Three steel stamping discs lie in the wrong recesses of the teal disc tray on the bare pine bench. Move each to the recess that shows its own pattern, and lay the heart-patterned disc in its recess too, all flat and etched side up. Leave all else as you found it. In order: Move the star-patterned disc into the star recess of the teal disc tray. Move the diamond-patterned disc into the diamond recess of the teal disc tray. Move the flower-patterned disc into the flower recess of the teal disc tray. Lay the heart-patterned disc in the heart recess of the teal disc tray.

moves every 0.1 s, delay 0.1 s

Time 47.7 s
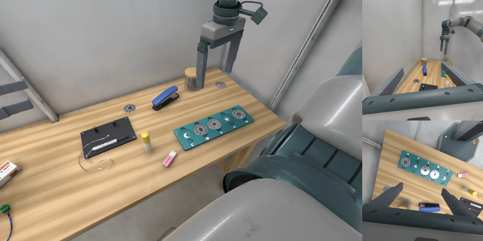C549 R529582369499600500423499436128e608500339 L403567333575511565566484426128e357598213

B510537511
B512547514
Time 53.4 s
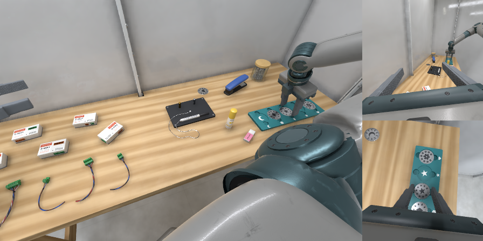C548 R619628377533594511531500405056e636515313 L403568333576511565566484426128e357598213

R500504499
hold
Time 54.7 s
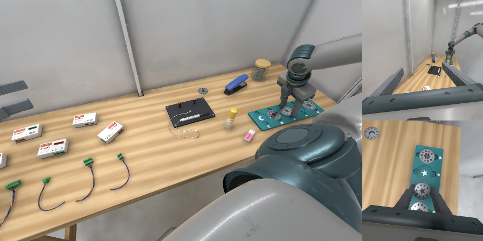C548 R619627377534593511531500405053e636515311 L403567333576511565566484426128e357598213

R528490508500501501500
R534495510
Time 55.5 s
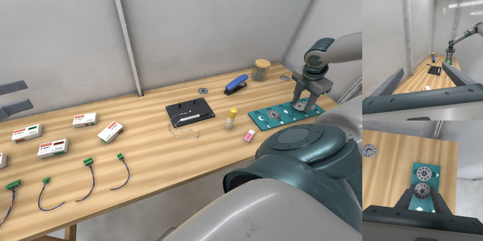C548 R634626382533594511531500405053e637514309 L403567333576511565566484426128e357598213

R500502499500500499500
R499506499
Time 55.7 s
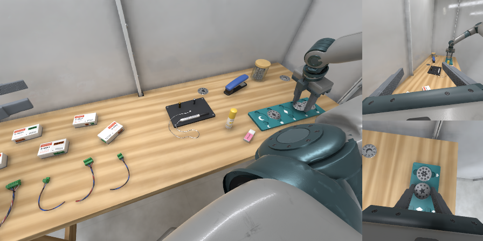C548 R634626382533594511531500405053e637514309 L403567333576511565566484426128e357598213

R499508499
R499508499
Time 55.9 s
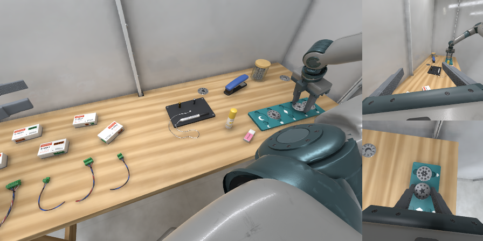C548 R634628382534593511531500405053e637515310 L403568333576511565566484426128e357598213

hold
hold
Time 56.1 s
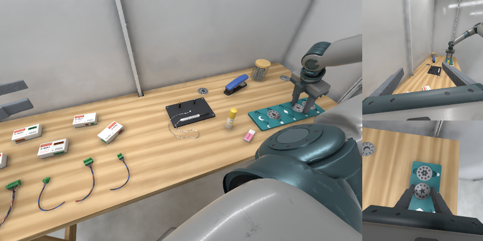C548 R634629382534593511531500405053e637515311 L403567333576511565566484426128e357598213

hold
hold
R500499499500500500510
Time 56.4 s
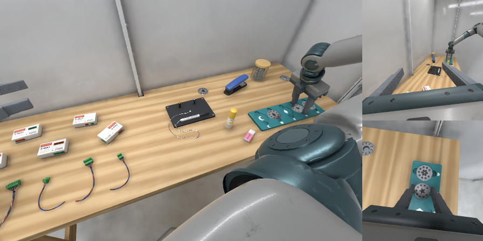C548 R634629382534593511531500405053e637515311 L403567333576511565566484426128e357598213

R500499499500500500503
R500496499
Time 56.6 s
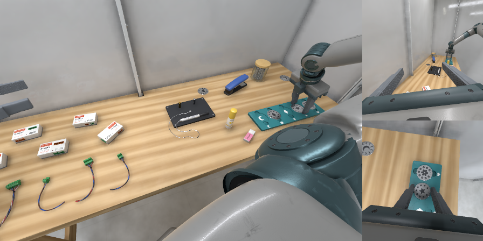C548 R634629382534593511531500405057e637515311 L403567333576511565566484426128e357598213

R500491499
R493487497
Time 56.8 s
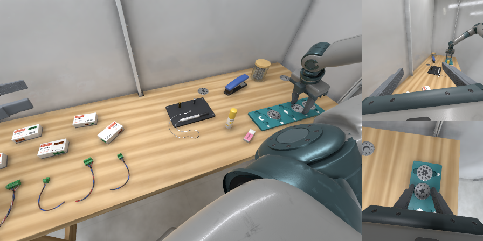C548 R634628382534593511531500405056e637515311 L403567333576511565566484426128e357598213

R482485493e501497496
R468487488
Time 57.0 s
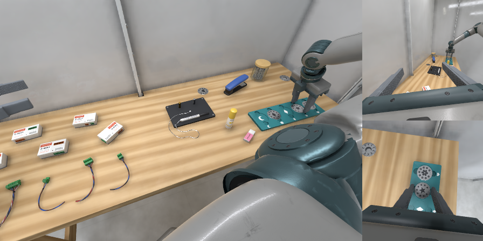C548 R632626381534593511531500405056e637514310 L403567333576511565566484426128e357598213

R455491484500500501500
R449496482
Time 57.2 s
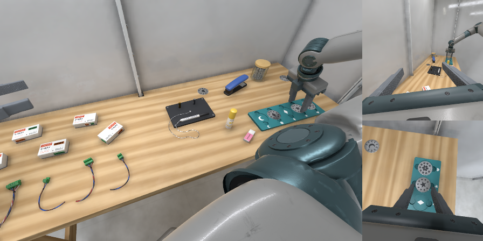C548 R624624379534594511531500405056e636514310 L403568333576511565566484426128e357598213

R446500482
R451502483499500501500
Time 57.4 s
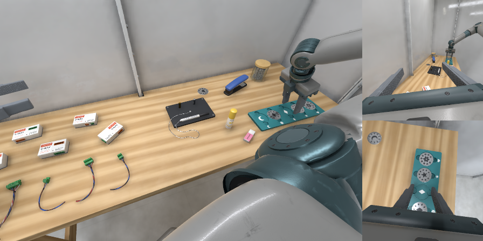C548 R615624376533594511531500405056e636514312 L403568333576511565566484426128e357598213

R461505486e498513515
R474504490e499513512
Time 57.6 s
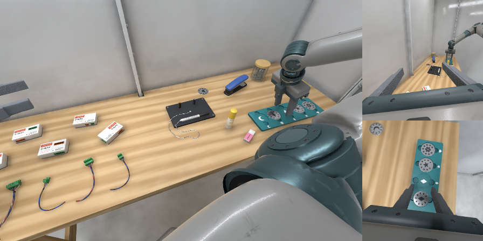C548 R607625374533594511531500405056e635516315 L403568333576511565566484426128e357598213

R486503494500500501500
hold
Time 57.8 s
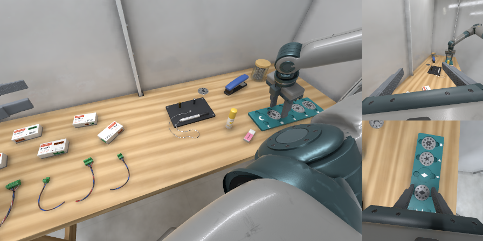C548 R604626372533594510531500405056e635518316 L403567333576511565566484426128e357598213

hold
hold
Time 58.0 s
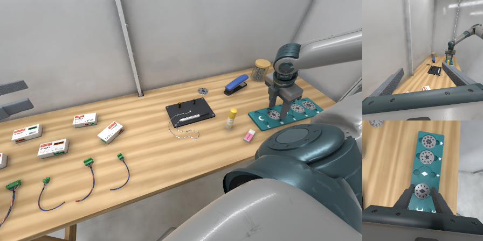C548 R604626372532594511531500405056e635518316 L403568333576511565566484426128e357598213

hold
R500503498
R500507498
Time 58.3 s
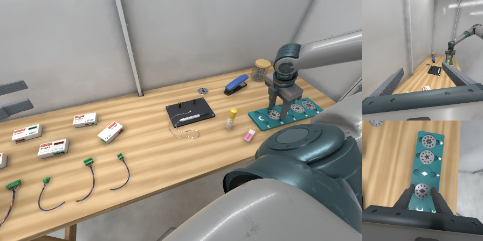C548 R604626372532594510531500405056e635518316 L403568333576511565566484426128e357598213

R500509498
R500508499
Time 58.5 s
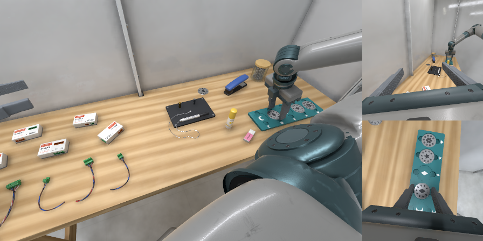C548 R604628372532594510531500405056e635519317 L403568333576511565566484426128e357598213

hold
hold
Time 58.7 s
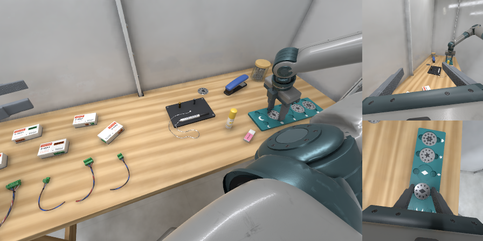C548 R604629372532594510531500405056e635519317 L403568333576511565566484426128e357598213

R500499498
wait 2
R500499499500500500473
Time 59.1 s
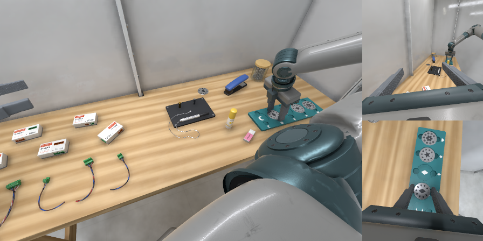C548 R604629372532594510531500405056e635519317 L403568333576511565566484426128e357598213

hold
hold
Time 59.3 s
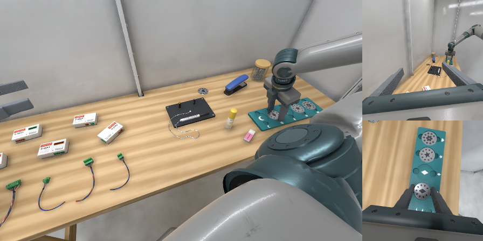C548 R604629372532594510531500405053e635519318 L403568333576511565566484426128e357598213

hold
R500498499
R500494499
R501488499
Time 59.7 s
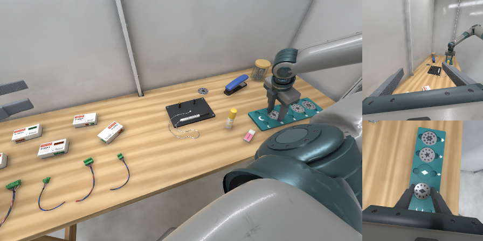C548 R604629372532594510531500405053e635519317 L403568333576511565566484426128e357598213

R509485501
R518485505
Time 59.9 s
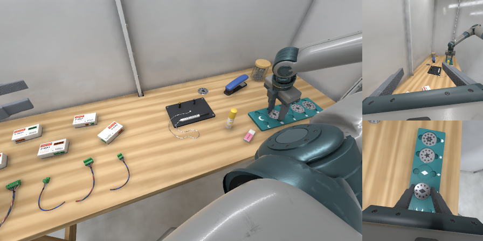C548 R604627372532594510531500405053e635518316 L403568333576511565566484426128e357598213

R529490509
R534496510
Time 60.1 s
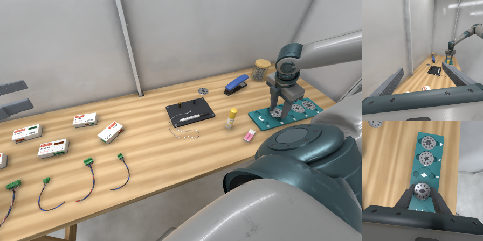C548 R608625373532594510531500405053e636515314 L403568333576511565565484426128e357598213

R532501509
R525504507
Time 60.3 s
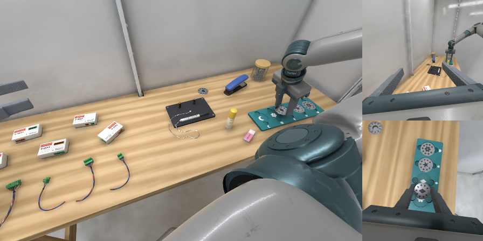C548 R614625375532594510531500405053e636514312 L403568333576511565566484426128e357598213

R515504504
hold
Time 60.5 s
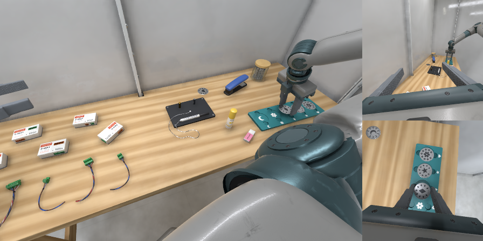C548 R618626377532594510531500405053e636514312 L403568333576511565566484426128e357598213

hold
hold
